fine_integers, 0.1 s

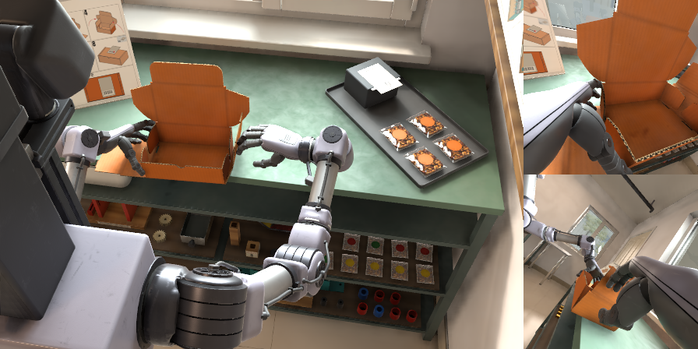R 600 -173 888, 11 70 -71, 10 70 71, 41, tips 16 23 124, 23 78 125, 5 81 125, -14 84 121, -36 84 109. L 622 105 834, 0 -71 -71, -100 -1 1, 96, tips 12 20 119, 30 -139 100, 5 -135 115, -16 -109 120, -41 -110 98. Base. Camera -281 -364 1866, 64 12 -76, 16 -99 -2
59990,-17281,88763,2008,28400,11794,4105,1565,2319,12365,2329,7798,12543,500,8051,12482,-1408,8376,12149,-3584,8409,10913,62177,10488,83405,17716,-17417,7195,9600,1240,2011,11862,2984,-13941,10015,500,-13473,11452,-1637,-10864,11965,-4148,-10991,9780,0,0,0

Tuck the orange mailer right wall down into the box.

60510,-15193,89454,551,28907,11880,5736,1516,1017,12436,2370,8331,12557,500,8351,12582,-1424,8353,12148,-3625,8405,10911,61560,10448,81911,17676,-16899,6554,9600,1247,1843,11929,2992,-13782,10174,500,-13469,11458,-1606,-10835,12025,-4243,-11165,9602,4,3,-1
